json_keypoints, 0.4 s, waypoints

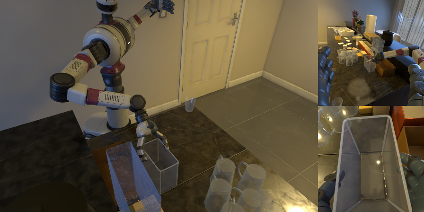R 509 -605 137, 51 -50 -70, -69 -72 1, 90, tips 0 -55 146, 23 52 147, 0 52 147, -23 58 148. L 348 85 585, 30 -95 -7, -95 -30 4, 126, tips 0 76 145, 23 -74 147, 0 -74 147, -23 -74 147. Camera 696 -1258 873, -21 79 -58, 97 25 0
{"right": {"points": [447.0, -545.0, 220.8, 546.6, -565.6, 136.7, 470.5, -644.5, 137.3], "thumb": [0.0, -55.4, 146.1], "index": [23.0, 52.1, 146.9], "middle": [0.0, 52.0, 146.8], "ring": [-23.0, 58.3, 147.6]}, "left": {"points": [312.8, 199.0, 593.1, 278.6, 62.8, 587.8, 417.9, 106.5, 581.8], "thumb": [0.0, 75.8, 144.9], "index": [23.0, -74.1, 146.5], "middle": [0.0, -74.1, 146.5], "ring": [-23.0, -74.1, 146.5]}}

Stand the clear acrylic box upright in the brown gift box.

{"right": {"points": [444.0, -541.6, 232.3, 538.8, -568.2, 149.0, 473.0, -635.9, 149.2], "thumb": [0.0, -31.9, 145.1], "index": [23.0, 37.1, 146.9], "middle": [0.0, 35.0, 146.8], "ring": [-23.0, 53.9, 148.5]}, "left": {"points": [313.4, 198.8, 592.9, 279.3, 62.6, 587.6, 418.6, 106.3, 581.7]}}
